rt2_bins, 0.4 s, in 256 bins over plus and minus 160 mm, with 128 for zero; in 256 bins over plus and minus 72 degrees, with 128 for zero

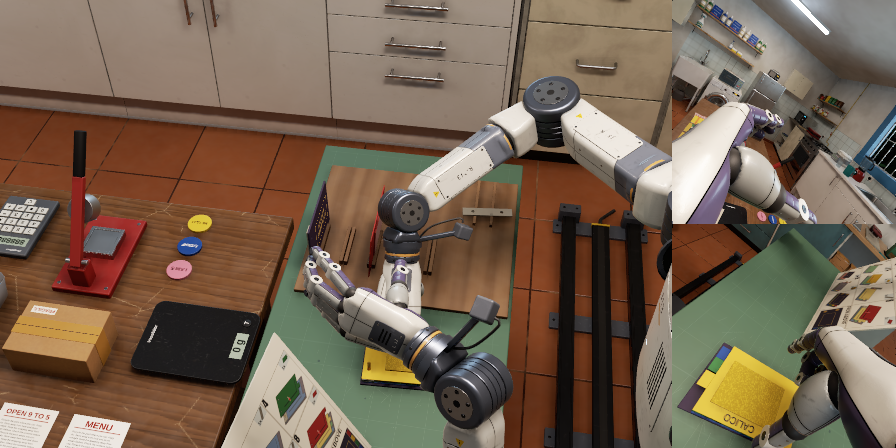R 486 -178 94, -5 -1 -100, -6 100 -1, 72, tips 15 -12 123, 15 106 124, 6 43 76, -10 40 66, -22 39 59. L 532 29 487, 38 -92 -11, -88 -33 -34, 96, tips 15 12 123, 21 -106 124, 4 -106 125, -13 -107 122, -28 -104 102. Base. Camera 378 761 1304, 17 -69 -71, -98 -20 -4

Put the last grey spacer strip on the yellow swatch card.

0 127 123 129 131 127 123 105 128 139 129 128 117 128 128 128 128 128 128 128 128 128 128 128 128 128 128 128 128 0 128 128 128 128 128 128 128 128 128 128 128 128 128 128 128 128 128 128
